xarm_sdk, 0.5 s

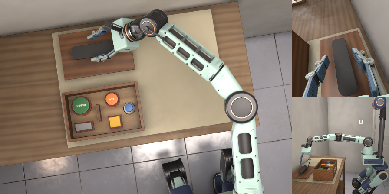R 692 335 96, 4 71 -70, 100 -5 0, 66. Base. Camera 389 236 1406, 7 -3 -100, -22 -98 1
arm.set_servo_cartesian([692.4, 334.8, 96.4, 179.9, -45.5, 87.0])
arm.set_gripper_position(407)
base.move(0.0, 0.0, 0.0)

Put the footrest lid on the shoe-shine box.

arm.set_servo_cartesian([692.5, 334.9, 89.4, 179.9, -45.5, 86.5])
base.move(-0.1, 0.1, 0.0)
